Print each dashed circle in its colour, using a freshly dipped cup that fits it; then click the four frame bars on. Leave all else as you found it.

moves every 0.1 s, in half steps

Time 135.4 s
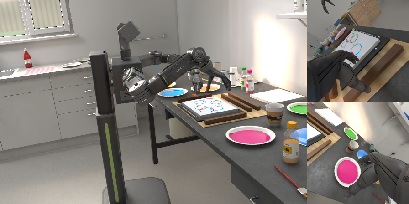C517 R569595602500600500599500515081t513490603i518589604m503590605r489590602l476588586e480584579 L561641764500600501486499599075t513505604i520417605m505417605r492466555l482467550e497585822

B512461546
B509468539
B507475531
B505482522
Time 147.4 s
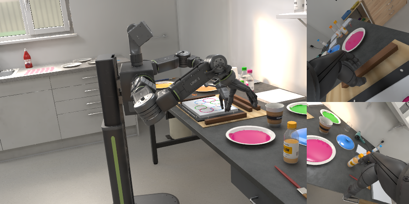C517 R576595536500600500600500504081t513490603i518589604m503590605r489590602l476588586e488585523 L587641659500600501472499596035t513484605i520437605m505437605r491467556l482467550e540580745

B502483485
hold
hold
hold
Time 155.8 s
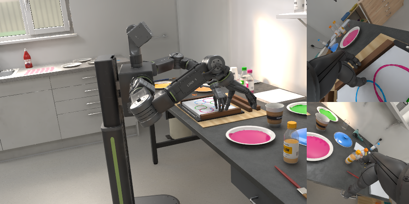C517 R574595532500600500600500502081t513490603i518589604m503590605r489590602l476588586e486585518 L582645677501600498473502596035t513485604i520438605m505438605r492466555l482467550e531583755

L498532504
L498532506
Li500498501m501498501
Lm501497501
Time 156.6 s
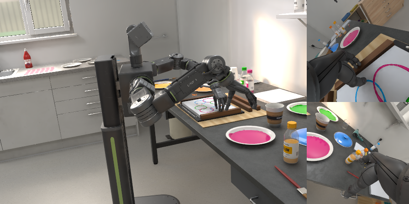C517 R574595533500600500600500502081t513490603i518589604m503590605r489590602l476588586e486585519 L582645677500600498473502596036t513485604i520437605m505437605r492466555l482467550e530584756

L500484504504498502500
L502478504504492500500
L509474511502484500500i500501500m500501500
L520480525502474500500i500502499e492480507
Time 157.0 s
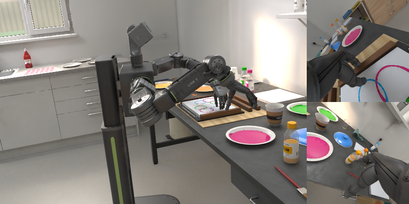C517 R574595533500600500600500502081t513490603i518589604m503590605r489590602l476588586e486585518 L583641679500600500467500595037t513485604i519435606m506435606r492466555l482467550e530582756

L533488538500466500500m499502499e492482507
L542496547500460500500
L546500551500456500500
L546498553500454498500
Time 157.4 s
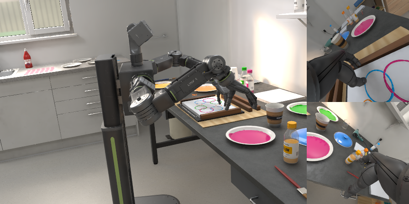C517 R574595533500600500600500502081t513490603i518589604m503590605r489590602l476588586e485584518 L591641686499600500445500584036t513485604i519437605m505437605r492466555l482467550e528579757

L548498552500454498500
L546498553500454498500
L548498552500456500500
L548498552502456500500e502488496
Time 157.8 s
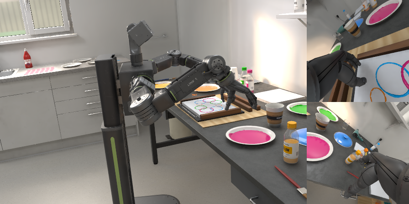C517 R574595533500600500600500502081t513490603i518589604m503590605r489590602l476588586e485584518 L599640696500600499424500565036t513485604i519437605m505437605r492466555l482467550e527579758

L548500552502454500500e507488491
L548498550502454498500e507490491
L548498550500454498500e511494489
L546500553500456498500e511496489
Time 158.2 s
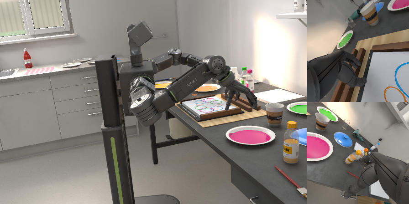C517 R574595533500600500600500502081t513490603i518589604m503590605r489590602l476588586e486585518 L608641704500600500409500542036t513485604i519437605m505437605r492466555l482467550e528577757

L546500553500456500500
L548498552500456500500
L548498552502454500500
L548500550502454498500
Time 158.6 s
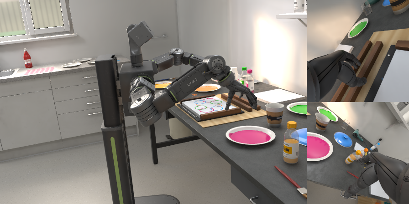C517 R574595533500600500600500502081t513490603i518589604m503590605r489590602l476588586e486585518 L617640714500600500401500516036t513485604i519437605m505437605r492466555l482467550e531576755

L546500551502454498500
L546500553500454498500
L546500551500456500500
L544500547500460500500e529502466
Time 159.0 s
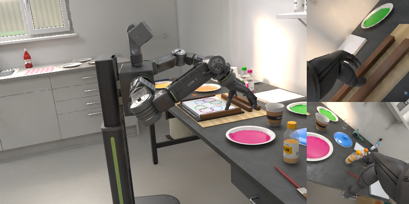C517 R574595533500600500600500502081t513490603i518589604m503590605r489590602l476588586e486585518 L626641722500600499401500488036t513485604i519437605m505437605r492466555l482467550e535577750

L535508539502466500500
L524520528502474500500
L513526517502484500500
L507522509
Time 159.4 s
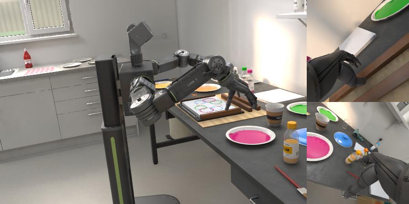C517 R574595533500600500600500502081t513490603i518589604m503590605r489590602l476588586e485585518 L630644727500600500404500474036t513485604i519437605m505437605r492466555l482467550e539579746

L500514504
L498506502500500498500
hold
hold
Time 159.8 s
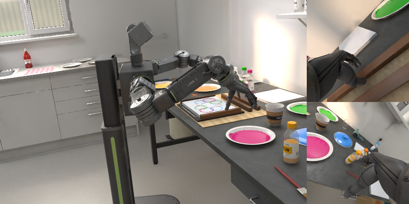C517 R574595533500600500600500502081t513490603i518589604m503590605r489590602l476588586e485585518 L631645727500600500404500473036t513485604i519437605m505437605r492466555l482467550e539580745

hold
L498510498t499495500i501505500m500505500
L498522494
L498526494i500505500m500505500
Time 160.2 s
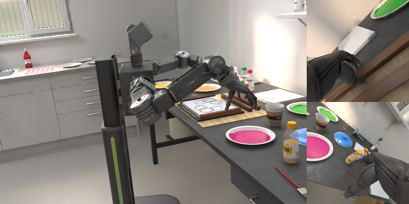C517 R574595533500600500600500502081t513490603i518589604m503590605r489590602l476588586e485585518 L631648727500600500404500473027t512481604i520441605m505441605r492466555l482467550e539581745

L498524498t500496500i500505500m500505500
L498514500t500496500i500505500m500505500
Lt500496500i500505500m500505500
Lt500496500i500505500m501500500
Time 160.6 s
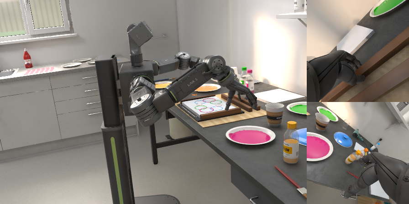C517 R574595533500600500600500502081t513490603i518589604m503590605r489590602l476588586e485585518 L631650726500600500404500473020t512478605i520446606m505446606r492466555l482467550e540582745

Lt500499500i500501500m500501500
Lt501494499i499502499m500503499r500500499l500500499
L498502502t501489497i499505498m500505498r500500497l500500498
Lt501488497m500505498l501500498
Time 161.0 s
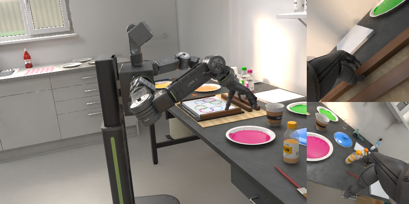C517 R574595533500600500600500502081t513490603i518589604m503590605r489590602l476588586e485585518 L631650727500600500404500473018t513477604i520447605m505446605r492466553l482467549e540582745

L498498502t501487497i499507499m500506498l501500498
L498486500i499507498r500500498l501499498
L498470500r500500498l500500498
L496442500r500500498l500500498
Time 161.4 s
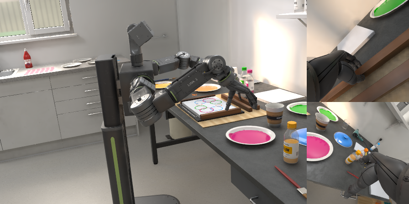C517 R574595533500600500600500502081t513490603i518589604m503590605r489590602l476588586e485585518 L631648726500600500404500473018t512477605i520447605m506447605r492466551l482467546e539582745

L492424501e491464509
L478428498i499506498r500500498l500500498e483458515
L457446491
L426468484
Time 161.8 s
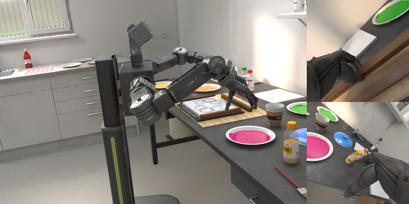C517 R574595533500600500600500502081t513490603i518589604m503590605r489590602l476588586e485585518 L626636725501600500404501473018t512477605i520447605m506447605r492466549l482467544e536575748

L404486480r500499498l500499499
L402498480
L416504483
L445516486e477498520
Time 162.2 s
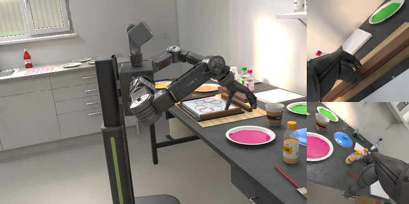C517 R574595533500600500600500502081t513490603i518589604m503590605r489590602l476588586e485585518 L611636722501600500404501473018t512477605i520447605m506446605r492465547l482466543e527573757

L469524492r499499499l500499499
L488520497
L494510500498500502500
hold
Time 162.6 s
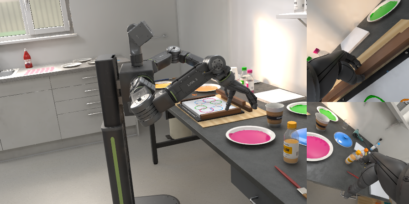C517 R574595533500600500600500502081t513490603i518589604m503590605r489590602l476588586e486585518 L608639721500600500404500473018t512477605i520447605m506446605r491464547l482465542e526573758

hold
hold
hold
L500504498502498500500
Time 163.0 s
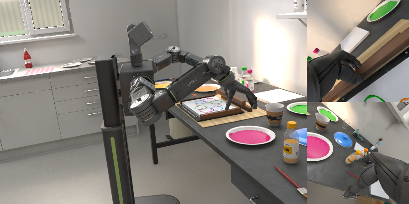C517 R574595533500600500600500502081t513490603i518589604m503590605r489590602l476588586e485585518 L608639721500600500404500473018t512477605i520447605m506446605r491464547l482465542e526573758

L500510496504498502500
L500518496504498502500
L500522498
L496518498
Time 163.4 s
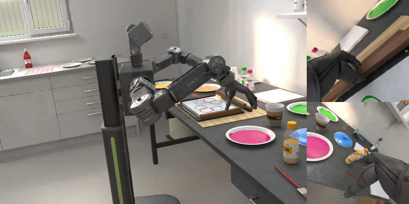C517 R574595533500600500600500502081t513490603i518589604m503590605r489590602l476588586e485585518 L609642721499600502404500472018t512477605i520447605m506446605r491464547l482465542e528574757

L494512498
L488504499
L482500497
L480498498
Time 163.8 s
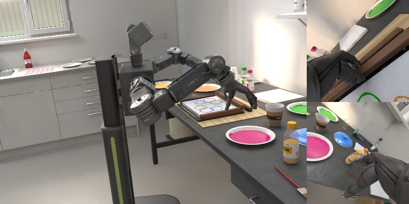C517 R574595533500600500600500502081t513490603i518589604m503590605r489590602l476588586e485585518 L607644720499600502404500472018t512477605i520447605m506446605r491464547l482465542e527575757

L482498497
L488500499
L494504498
L496512500
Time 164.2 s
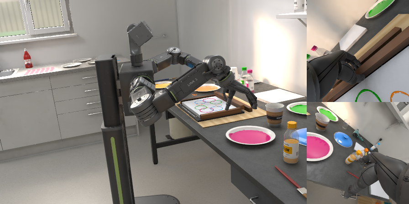C517 R574595533500600500600500502081t513490603i518589604m503590605r489590602l476588586e485585518 L605644720499600502404500472017t512476605i520446605m506446606r491464547l482465542e526575758

L496518500
L498516500
hold
hold
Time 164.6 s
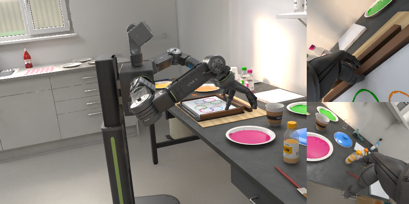C517 R574595533500600500600500502081t513490603i518589604m503590605r489590602l476588586e485585518 L605646720499600502404500472017t512476605i520446605m506446606r491464547l482465542e527576758

hold
hold
hold
L496500500498500498500t501490497i499506499
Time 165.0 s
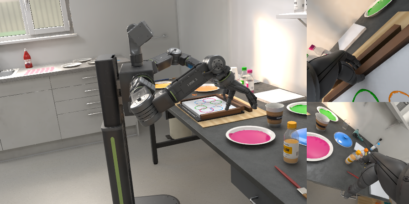C517 R574595533500600500600500502081t513490603i518589604m503590605r489590602l476588586e485585518 L605646720499600502404500472017t512476605i520446605m506446606r491464547l482465542e527576758

Lt501496499i500502499m500503499
Lt500501500i500499500m500499500
Lm500499500
Lt500503500i500499500m500499500
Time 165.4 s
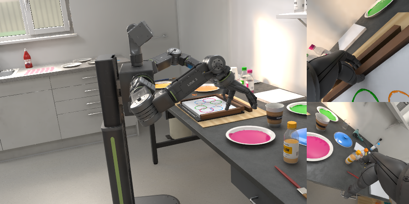C517 R574595533500600500600500502081t513490603i518589604m503590605r489590602l476588586e485585518 L605647720500600501404500472020t512476604i520444606m506444606r491464547l482465542e527576758

L498498502t500504500i500498499m500498499
L498490502t500506500i500496499m500496499
L498484502t500510500i500493500m500493499r500502502l500501501
L498478500t500506500r500501505l500502504
